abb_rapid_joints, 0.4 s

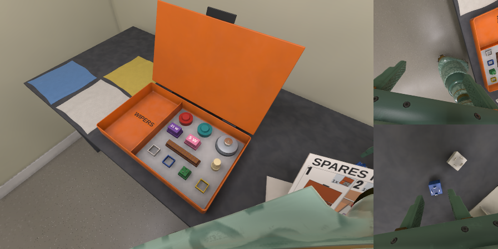R joints 73 104 -116 79 -86 53 -151, 162 -691 75, 0 -1 -100, -97 -25 0, 46. L joints 122 64 -100 100 150 -128 82, 438 364 401, 0 0 -100, 0 -100 0, 110. Torso joints 392. Base. Head -17 54. Camera 117 -22 619, 56 -17 -81, -29 -96 0
T_ROB_R: MoveAbsJ [73.2,103.9,-116.2,79.4,-86.2,52.7,-151.1], vmax, fine, tool0;
T_ROB_R: g_MoveTo 46.3;
T_ROB_L: MoveAbsJ [121.6,63.9,-99.9,100.2,149.9,-127.8,82.5], vmax, fine, tool0;
T_ROB_L: g_MoveTo 110.0;
Set_torso [392.0];
Set_base [0.0,0.0,0.0];
Set_head [-17.1,54.4];

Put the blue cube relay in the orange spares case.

T_ROB_R: MoveAbsJ [73.4,102.0,-119.1,77.7,-83.2,49.9,-151.4], vmax, fine, tool0;
Set_head [-17.0,54.4];
